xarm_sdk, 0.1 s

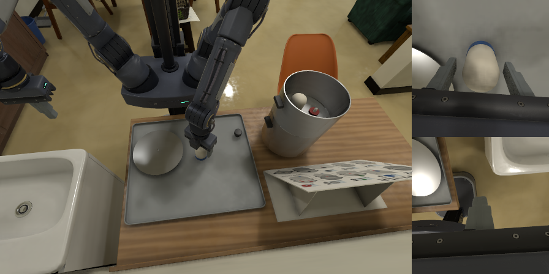R 399 -320 290, 0 0 -100, 0 -100 0, 0. L 444 111 61, 0 0 -100, 66 75 0, 71. Base. Camera 784 89 735, -50 6 -86, 11 99 1
right.set_servo_cartesian([398.7, -319.8, 289.9, 180.0, 0.0, 0.3])
right.set_gripper_position(0)
left.set_servo_cartesian([444.3, 110.8, 60.8, -179.8, 0.1, 138.9])
left.set_gripper_position(552)
base.move(0.0, 0.0, 0.0)

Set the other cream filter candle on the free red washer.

right.set_servo_cartesian([398.6, -320.0, 289.8, 180.0, 0.0, 0.3])
right.set_gripper_position(1)
left.set_servo_cartesian([444.1, 111.1, 55.6, -179.9, 0.2, 138.9])
base.move(-0.1, 0.0, 0.0)
